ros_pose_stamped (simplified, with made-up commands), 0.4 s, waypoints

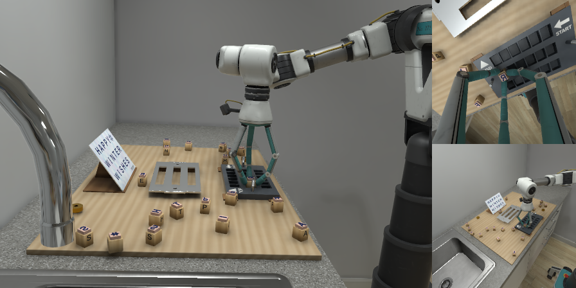R 496 74 45, 0 0 -100, -85 -53 0, 20, tips 0 -17 199, 11 7 198, -16 10 199. Base. Camera 636 959 360, -5 -97 -25, -100 4 5
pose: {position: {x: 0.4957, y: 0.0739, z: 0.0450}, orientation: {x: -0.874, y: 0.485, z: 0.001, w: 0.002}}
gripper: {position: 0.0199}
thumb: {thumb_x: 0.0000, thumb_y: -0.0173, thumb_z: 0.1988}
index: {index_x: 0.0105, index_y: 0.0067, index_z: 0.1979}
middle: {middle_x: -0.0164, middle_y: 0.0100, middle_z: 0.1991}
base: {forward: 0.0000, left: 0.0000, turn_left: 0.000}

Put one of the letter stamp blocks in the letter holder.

pose: {position: {x: 0.4957, y: 0.0747, z: 0.0431}, orientation: {x: -0.874, y: 0.485, z: 0.001, w: 0.003}}
gripper: {position: 0.0052}
thumb: {thumb_x: -0.0005, thumb_y: -0.0128, thumb_z: 0.1978}
index: {index_x: 0.0081, index_y: 0.0052, index_z: 0.1969}
middle: {middle_x: -0.0098, middle_y: 0.0041, middle_z: 0.1966}
